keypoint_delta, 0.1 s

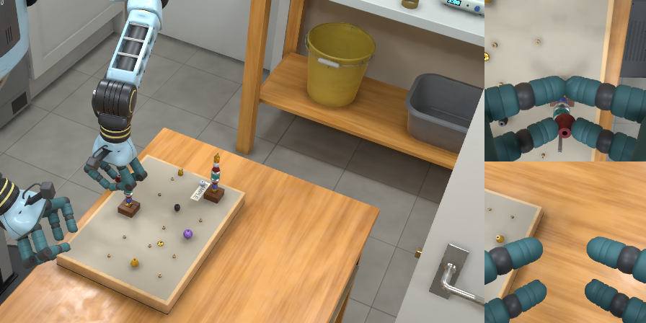R -222 965 824, 70 71 -6, -9 0 -100, 27, tips 19 -22 109, 19 22 109, -19 22 109, -19 -22 109. L -182 1064 1078, -4 99 -10, -91 1 42, 0, tips 19 7 108, 19 -7 108, -19 -12 109, -19 12 109. Base. Camera 2086, 6 67 74, 100 -8 0

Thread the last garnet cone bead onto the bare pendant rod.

R500500500501500504500500495t500500500i500500500m500500500r500500500 L517477525494499502502499499t500499499i500501500m500503499r500497498 B500500500
